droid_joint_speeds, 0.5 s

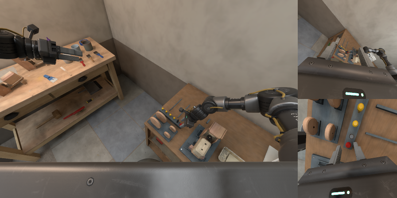R joints 65 40 -116 93 -34 -14 -118, 440 -249 852, 7 25 -97, 96 -28 0, 38. L joints 108 73 -102 109 -34 25 -52, 558 317 1333, 44 -75 -50, -43 -66 61, 70. Torso joints 936. Base. Head 0 55. Camera 122 0 1621, 57 0 -82, 0 -100 0

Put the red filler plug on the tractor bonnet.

[-0.09, -0.06, -0.01, -0.17, 0.09, 0.05, -0.08, 0.65, 0.00, 0.00, 0.00, 0.00, 0.00, 0.00, 0.00, 0.37, 0.000, 0.000, 0.000, 0.000, 0.00, 0.00]
